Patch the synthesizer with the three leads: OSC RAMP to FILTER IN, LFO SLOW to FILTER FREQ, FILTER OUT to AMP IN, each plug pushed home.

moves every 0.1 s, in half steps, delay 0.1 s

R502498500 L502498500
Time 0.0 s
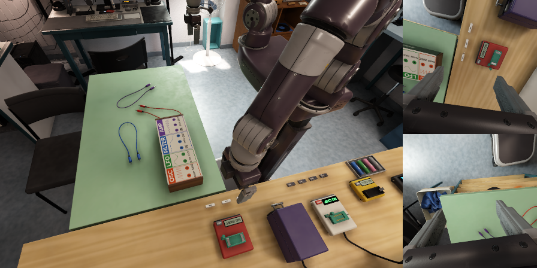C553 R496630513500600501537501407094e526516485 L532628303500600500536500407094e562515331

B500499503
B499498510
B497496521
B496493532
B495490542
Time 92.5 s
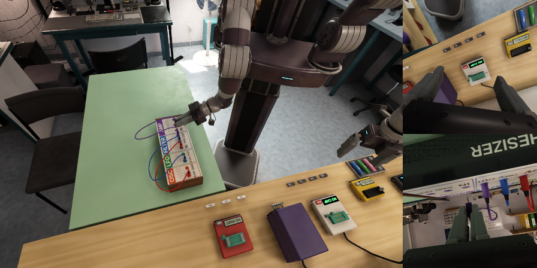C553 R481664387413541473529500404010e531577375 L633628326500600500595500470094e630515368

hold
hold
hold
hold
R498500504
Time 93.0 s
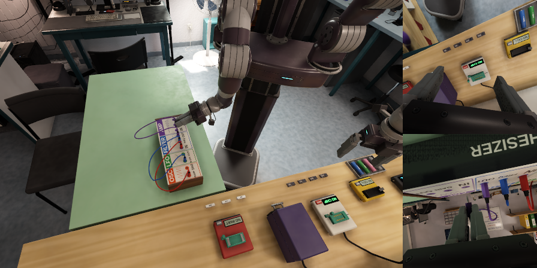C553 R481664387413541473530500404010e531577375 L633628326500600500595500470094e630515368

hold
hold
hold
R500508502
R500516500
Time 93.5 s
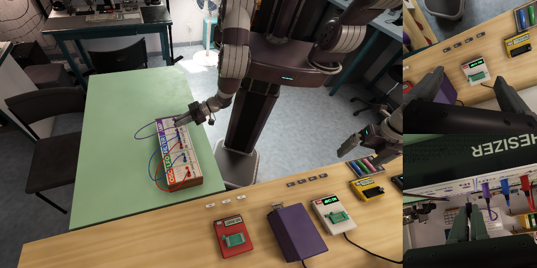C553 R481664387413541473529500404010e530578375 L633628326500600500595500470094e630515368

R500516500
R500514502
R500510502
R500506502
R500504502
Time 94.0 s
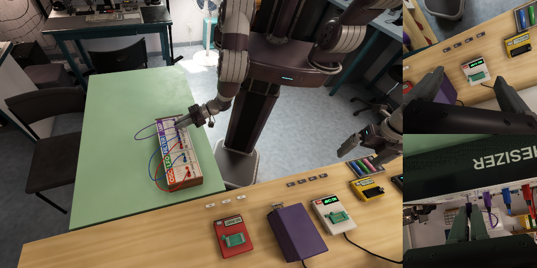C553 R481668387413541473529500404010e531581375 L633628326500600500595500470094e630515368

hold
hold
R500506502
R500512502
R500518502
R502520502
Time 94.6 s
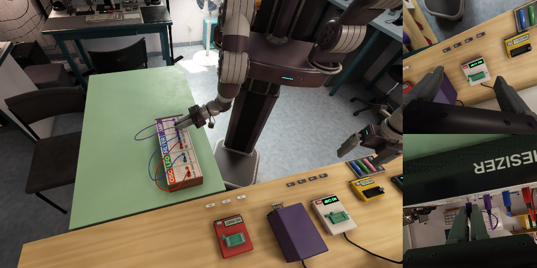C553 R481669387413540473529500404010e531583376 L633628326500600500595500470094e630515368

R502524504
R500524502
hold
hold
hold
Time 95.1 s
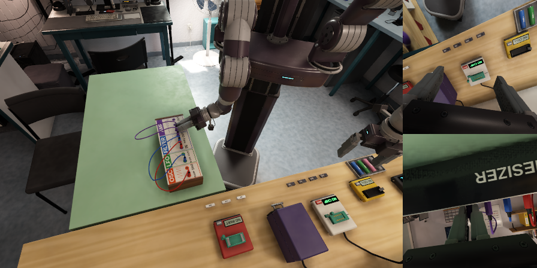C553 R481671387411537473529500404010e532587376 L633628326500600500595500470094e630515368

R500510502
R500504502503500492510
R500504502503500494509
R500502502
hold
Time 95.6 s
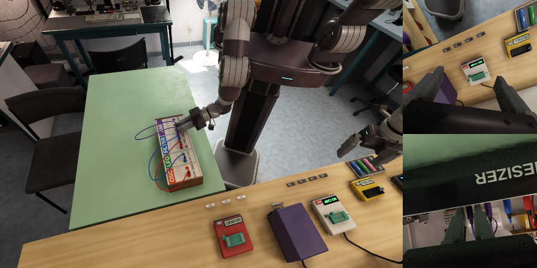C553 R481672387412540473529501404019e532586376 L633628326500600500595500470094e630515368

hold
hold
hold
R506496504
R513490507
R527476510500500496500
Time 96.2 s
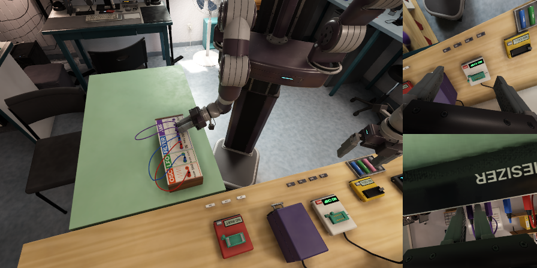C553 R482672387412540473529501404019e533585376 L633628326500600500595500470094e630515368

R537462513501500492500
R541446514503500486500
R539432513506500480540
R535424513508500477540
R531426513508502475540
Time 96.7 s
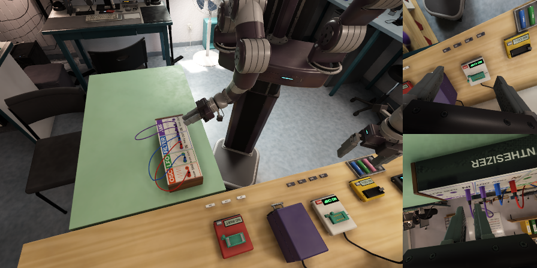C553 R492658390418552474530500405036e544563377 L633628326500600500595500470094e630515368

R523442510506502480540
R515460507503500486533
R508480505
hold
hold
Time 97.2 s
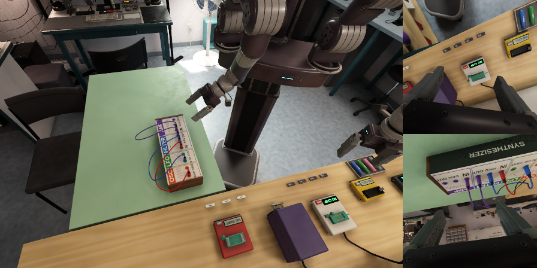C553 R497647392426563477530500405094e544547380 L633628326500600500595500470094e630515368

hold
hold
hold
hold
hold
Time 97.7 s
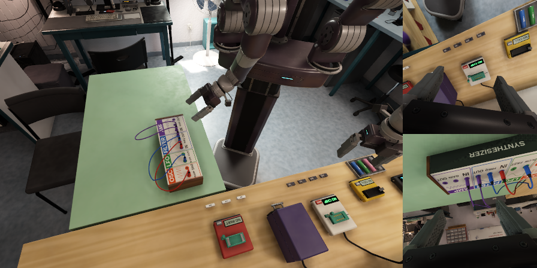C553 R497647392426563477530500405094e545547380 L633628326500600500595500470094e630515368

hold
hold
hold
hold
hold
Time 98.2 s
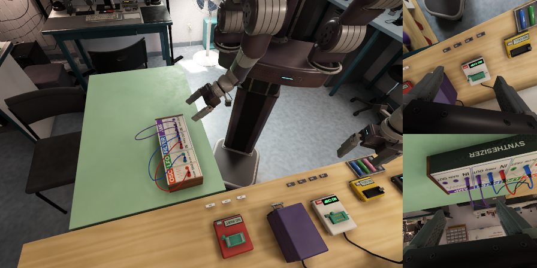C553 R497647391426563477530500405094e545547380 L633628326500600500595500470094e630515368

done
